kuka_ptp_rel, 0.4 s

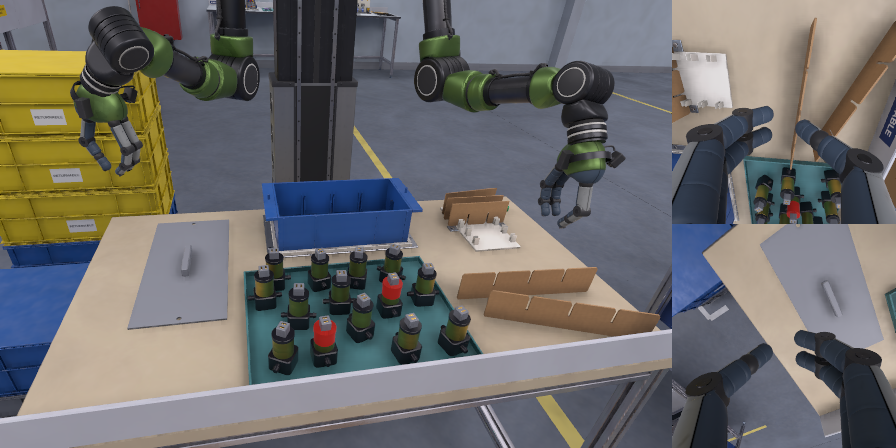R joints 31 -3 119 -42 -107 -111, 345 -460 221, -1 0 -100, 45 89 0, 21, tips 0 -20 146, 12 18 146, -12 18 146. L joints 18 12 94 13 -74 158, 571 359 179, -8 0 -100, 99 -7 -8, 22, tips 0 20 145, 12 -19 146, -12 -19 146. Torso joints 844. Base. Camera 1159 -229 561, -83 21 -52, 22 97 5

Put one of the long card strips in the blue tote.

R: PTP_REL {A1 -0.12, A2 0.16, A3 -0.25, A4 -0.06, A5 -0.04, A6 0.09}
R: GRIP(21.6)
L: PTP_REL {A1 -0.06, A2 0.18, A3 -0.34, A4 -0.05, A5 0.11, A6 0.03}
L: GRIP(22.2)
SET_base({forward 10.1, left 0.0, turn_left -0.15})
